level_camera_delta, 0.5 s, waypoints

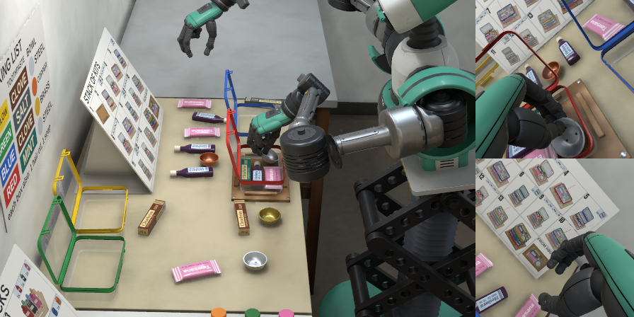R -98 872 1927, -8 100 -3, -94 -9 -33, 34, tips 15 22 125, 24 72 125, 6 72 125, -10 40 66, -21 39 60. L 79 1023 1656, -7 100 1, 100 7 -4, 0, tips 14 -42 124, 23 -53 125, 6 -53 125, -10 -42 56, -22 -42 51. Base. Camera 1075, 1 54 84, 100 -1 0

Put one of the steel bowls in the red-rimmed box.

R500500500500500500501t500498500i500500501r500500499l501500499 L502515500500499501500t500501500i500499500m500499499r500500500l501502502 B500500500
